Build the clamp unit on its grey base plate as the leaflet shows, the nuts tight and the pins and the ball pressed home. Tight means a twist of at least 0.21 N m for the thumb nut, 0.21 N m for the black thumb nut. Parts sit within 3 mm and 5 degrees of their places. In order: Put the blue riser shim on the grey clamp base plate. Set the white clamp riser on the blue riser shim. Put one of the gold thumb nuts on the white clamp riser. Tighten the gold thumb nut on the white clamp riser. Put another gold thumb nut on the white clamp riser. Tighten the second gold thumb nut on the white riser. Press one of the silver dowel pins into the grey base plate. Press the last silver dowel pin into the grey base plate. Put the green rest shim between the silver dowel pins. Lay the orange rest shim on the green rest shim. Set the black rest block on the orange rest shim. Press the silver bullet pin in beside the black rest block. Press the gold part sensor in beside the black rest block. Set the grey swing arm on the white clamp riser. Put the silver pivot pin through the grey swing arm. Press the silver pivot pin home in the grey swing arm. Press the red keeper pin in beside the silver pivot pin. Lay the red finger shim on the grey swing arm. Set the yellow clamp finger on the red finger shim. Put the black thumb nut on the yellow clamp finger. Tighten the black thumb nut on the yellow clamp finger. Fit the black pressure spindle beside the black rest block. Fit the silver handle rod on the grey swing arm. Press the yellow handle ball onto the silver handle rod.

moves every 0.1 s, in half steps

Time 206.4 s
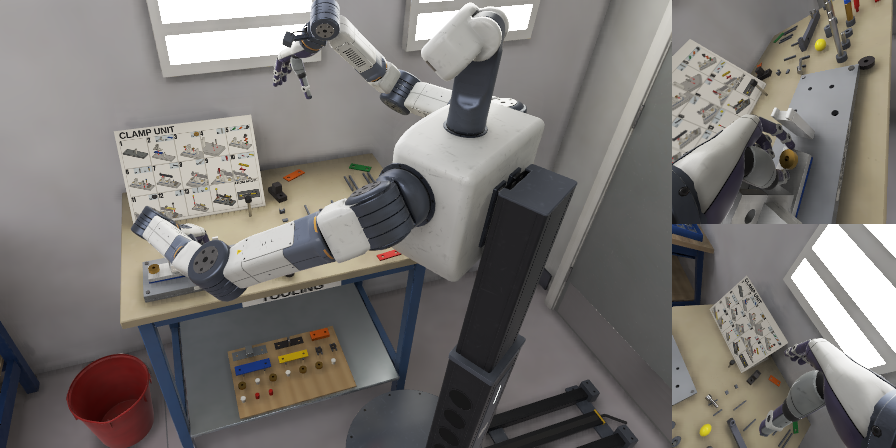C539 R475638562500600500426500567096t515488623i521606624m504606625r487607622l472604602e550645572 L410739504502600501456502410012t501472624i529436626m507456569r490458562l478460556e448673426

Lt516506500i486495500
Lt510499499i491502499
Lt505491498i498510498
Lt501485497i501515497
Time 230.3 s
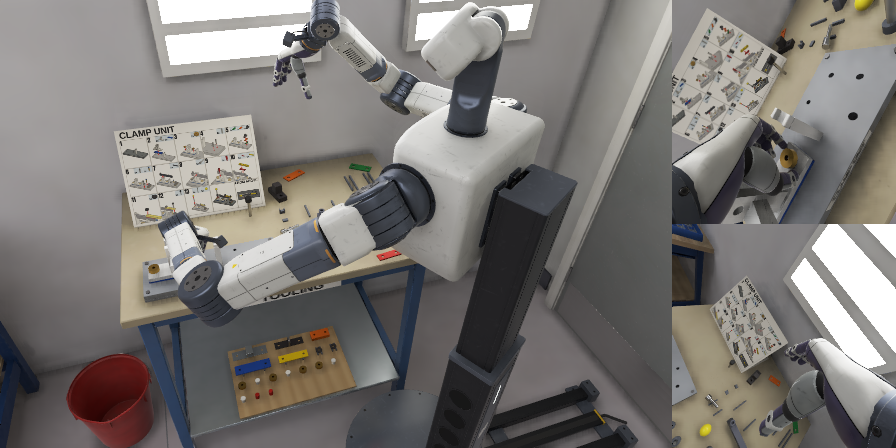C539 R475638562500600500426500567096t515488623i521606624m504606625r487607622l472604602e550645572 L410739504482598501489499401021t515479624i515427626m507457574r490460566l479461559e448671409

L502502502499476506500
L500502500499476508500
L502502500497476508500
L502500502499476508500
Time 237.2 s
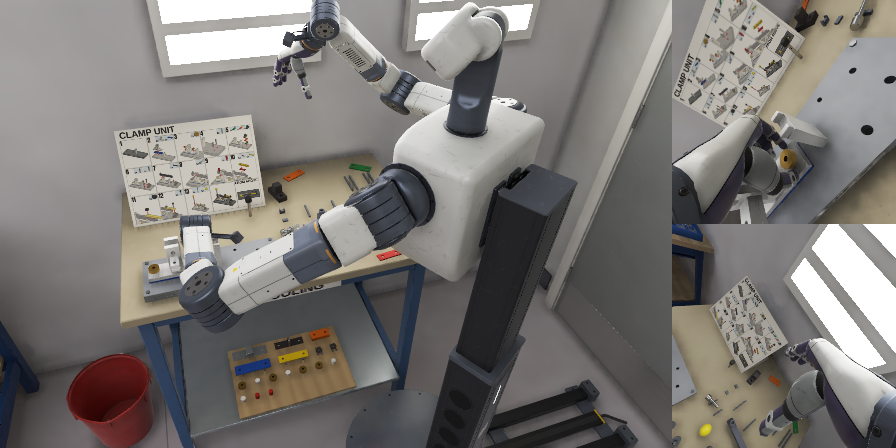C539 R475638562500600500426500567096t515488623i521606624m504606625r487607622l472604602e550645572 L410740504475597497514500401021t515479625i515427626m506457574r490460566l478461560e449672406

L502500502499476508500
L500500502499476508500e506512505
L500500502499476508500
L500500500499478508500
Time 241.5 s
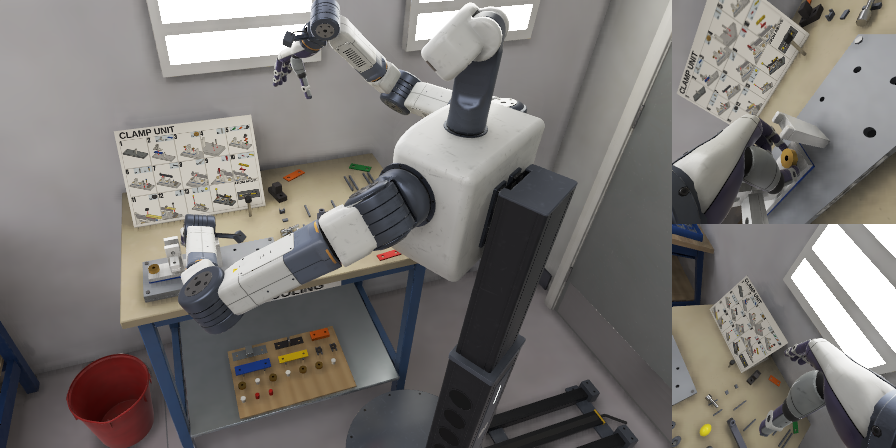C539 R476638562500600500426500567096t515488623i521606624m504606625r487607622l472604602e550645572 L410739504473596496516501401016t519474624i515433625m506455563r490457556l478459551e449672406

Lt497507500m500502507r500502506l501502505
Lt496506500i500497500m500502508r500501504l500501504
Lt498501500m500500506r500503504l499499504
L500500500500502500500t499499500m500499504r500502504l500500504
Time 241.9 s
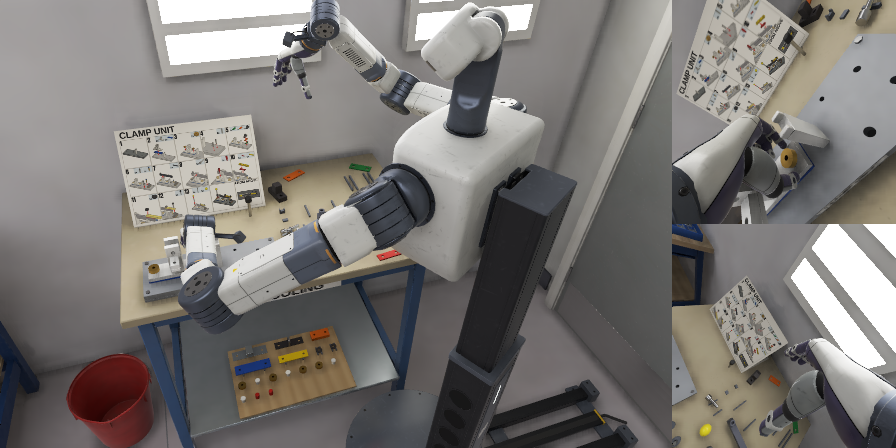C539 R475638562500600500426500567096t515488623i521606624m504606625r487607622l472604602e550645572 L410739504473596497516501401025t515482624i515427625m506457571r490459561l478460555e449672406

L500500500500506498500l501501504
L500500500500510496500m500500502
L500500500500512496500r500499502
L500500500500514496500
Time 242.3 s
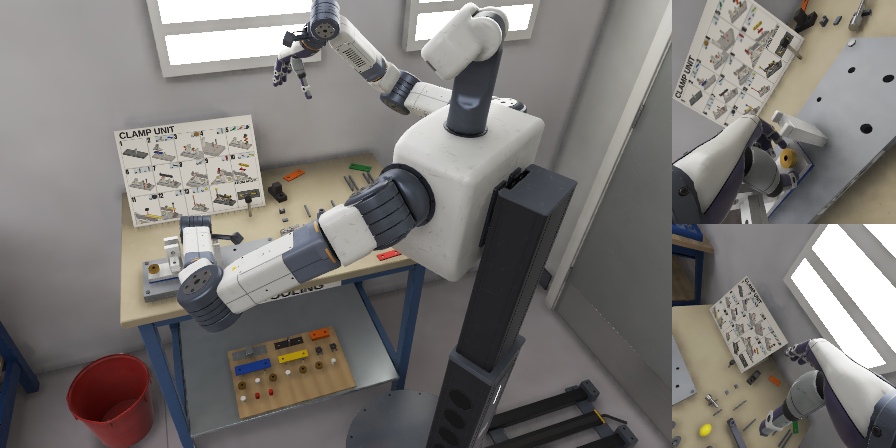C539 R475638562500600500426500567096t515488623i521606624m504606625r487607622l472604602e550645572 L410739504475597498510501400024t515480624i515427625m506457574r490460565l479461559e448671406

L500500500502514496500
L498500500502514496500
L500502500502512496500
L500500500500510496500
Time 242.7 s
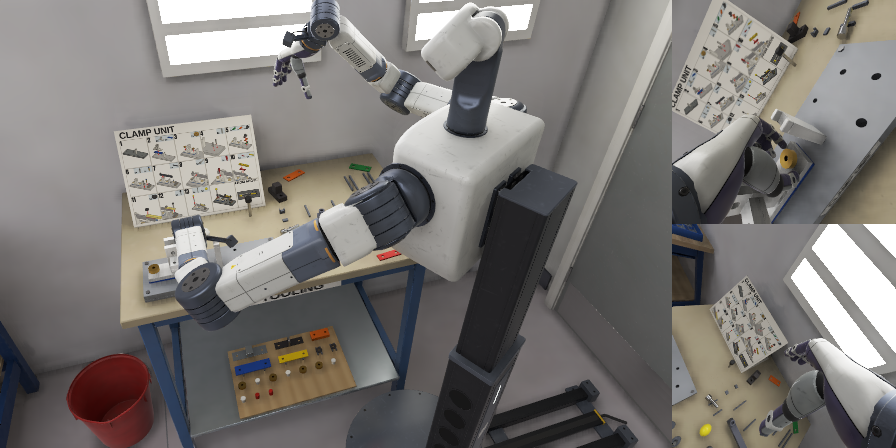C539 R475638562500600500426500567096t515488623i521606624m504606625r487607622l472604602e550645572 L410739504477597501501502400024t515480624i515427625m506457574r490460566l479461559e448670406

L500500500500506498500
hold
L500500502500502500500
hold
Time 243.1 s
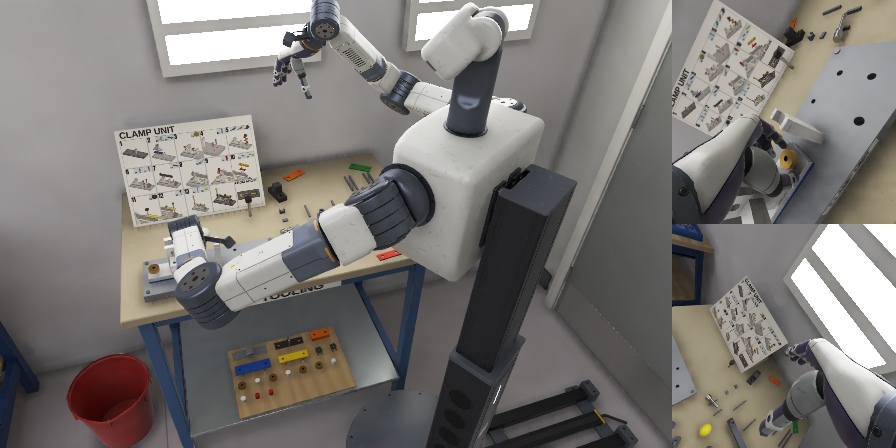C539 R475638562500600500426500567096t515488623i521606624m504606625r487607622l472604602e550645572 L410740504478598503497502400024t515480624i515427625m506457574r490460566l479461559e447670407

L500500500
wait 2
Lt500498500i500503500
Lt500492499i501508499m500500498r500500499l500500499
L500500500500498500500t500497500i500503500m500499500r499500500l500499500
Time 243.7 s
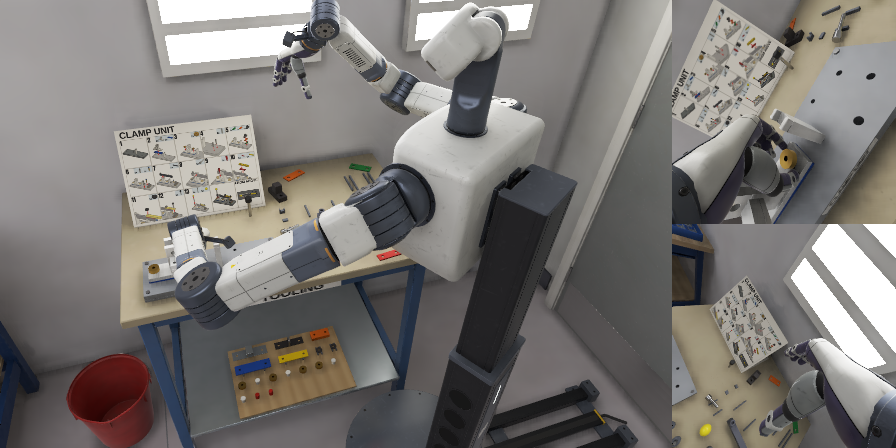C539 R475638562500600500426500567096t515488623i521606624m504606625r487607622l472604602e550645572 L410739504478598502497502400019t515478624i516431625m506457573r490460565l479461559e447670407

L500500502500494500500t500499500i500498500r500500501l500500501
L500502502500490502500m500500501r500500501l500500501
L502502502500484504500
L502502500497478506500
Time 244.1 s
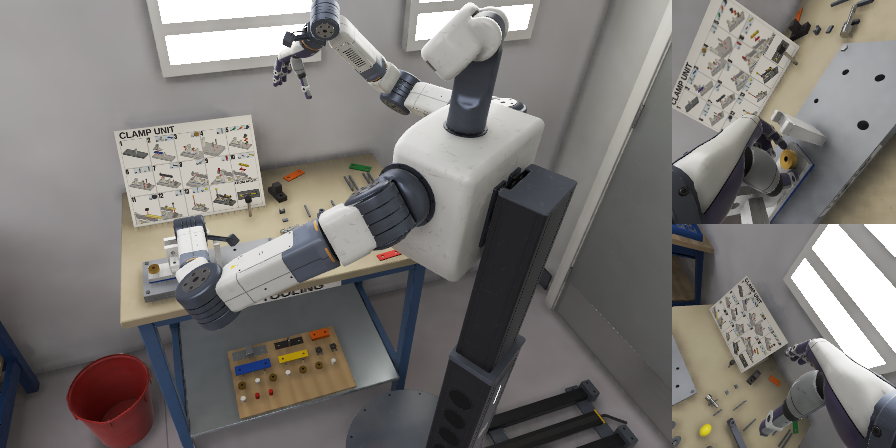C539 R475638562500600500426500567096t515488623i521606624m504606625r487607622l472604602e550645572 L410739504477597501504502400022t515479624i515428625m506456574r490460566l478461560e448670406

L502502500497476506500
L502500502499476508500
L500500502499476508500
L500500502499476508500
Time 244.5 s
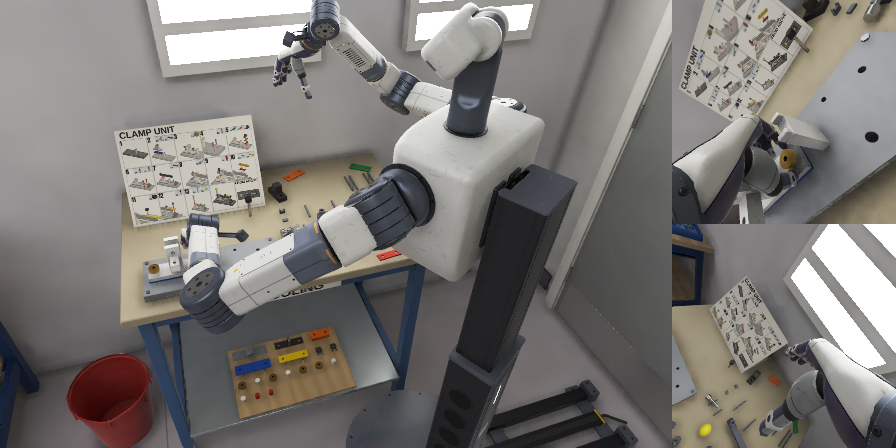C539 R475638562500600500426500567096t515488623i521606624m504606625r487607622l472604602e550645572 L410740504472596494523501403021t515478624i515428625m506456574r490460566l478461560e449673406

L500500502499478508500
L502500502499480508500
L502502500499482506500
L502500502500486504500
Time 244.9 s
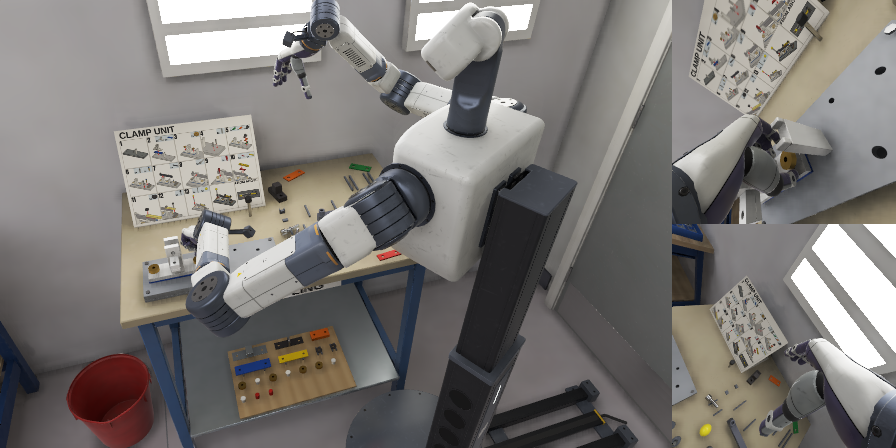C539 R475638562500600500426500567096t515488623i521606624m504606625r487607622l472604602e550645572 L410739504469595491535502406021t515478624i515428625m506456574r490460566l478461560e451676407

L500502500500490504500
hold
hold
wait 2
Lt500495500i500504500
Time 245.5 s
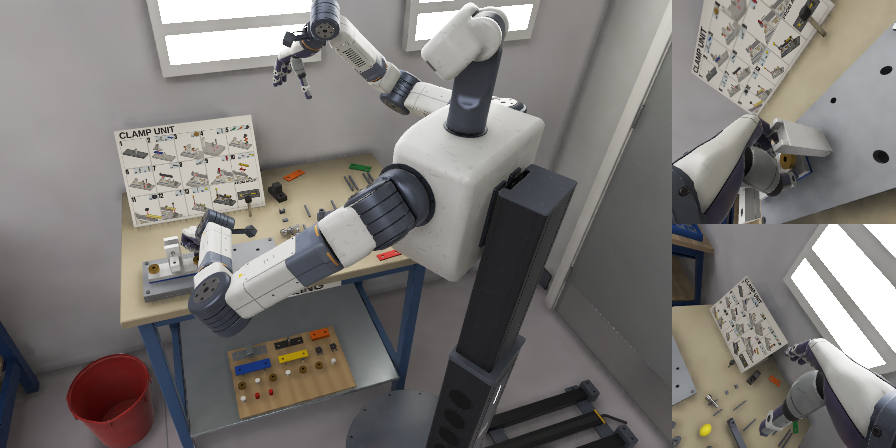C539 R475638562500600500426500567096t515488623i521606624m504606625r487607622l472604602e550645572 L410740504468594489539503408021t515478624i515428625m506456574r490460566l478461560e452678408

hold
Lt500500501i500504500
Lt500495499i500504499
Lt501481495i502518495m500500498r500500498l501500498
Lt503468489i504530489m500500497r500500497l501500497
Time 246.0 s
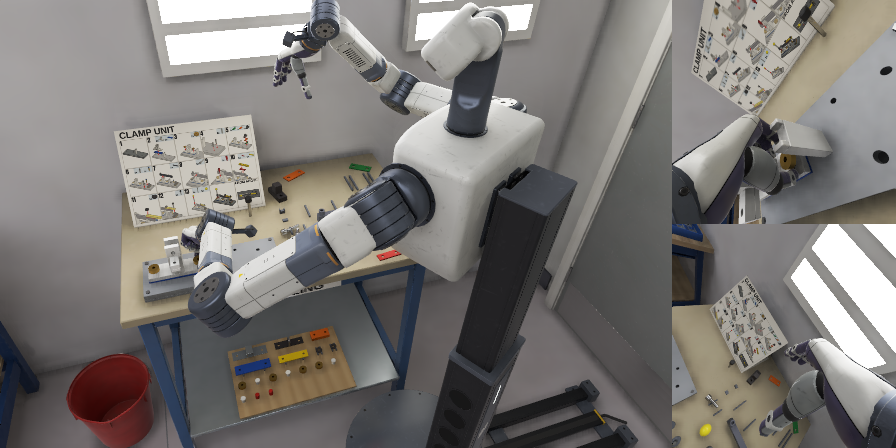C539 R475638562500600500426500567096t515488623i521606624m504606625r487607622l472604602e550645572 L410740504468594489539503408019t515478625i515430625m507457574r490460566l479461560e452678408

Lt504462485i506535485m500500497r500500497
Lt504461484i506530486m500500497r500500497l501500497
Li506531486m500500497r500500497
Lm500500497r500500497l501500498
L500498502500504500500m500500497r500500497l500500498
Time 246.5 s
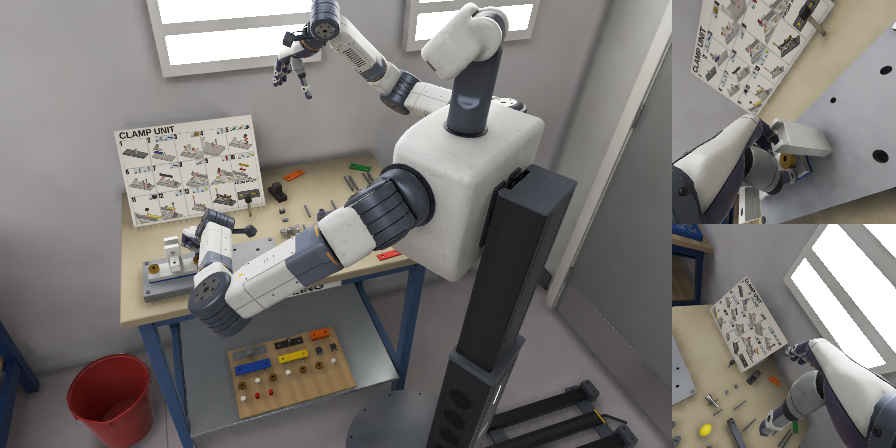C539 R475638562500600500426500567096t515488623i521606624m504606625r487607622l472604602e550645572 L410740504468594488539502408015t515476625i515436624m507456568r490460561l479461555e452678408

L500498500502512496500
L498498500503520494500m500500497r500499497l500500498
L498498498503524494500
L500500500503526494500m500500497l500499498e485472490
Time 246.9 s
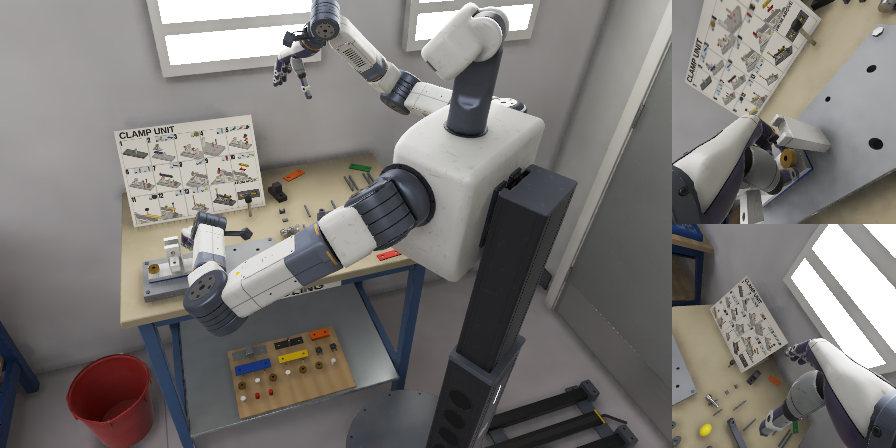C539 R476638562500600500426500567096t515488623i521606624m504606625r487607622l472604602e550645572 L410739504470595493527501404015t517476625i515436625m507456565r490459558l479461553e450675407

L500500500503526492500t501462485m500499498r499499499
L500502502503518494500t502463485l500499499
L500500502500496502500m500499499r500499499l500499499
Lr500499499l500499499
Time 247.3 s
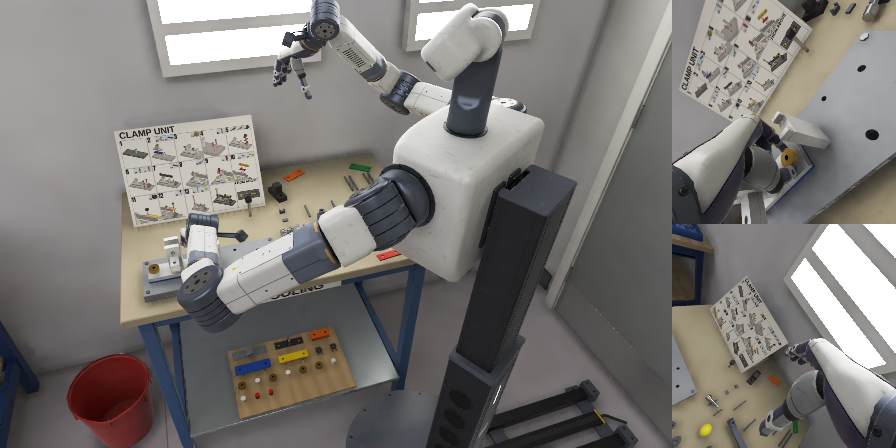C539 R475638562500600500426500567096t515488623i521606624m504606625r487607622l472604602e550645572 L410739504472596495520501402011t518472624i515436625m507455563r490459557l478459551e448671406

Lt500467486r500498499l500499499
Lt501467486
hold
Lt500476491i504523491
Lt500493498i501507498
Lt500501500i500499500
Lt500503500i500497500
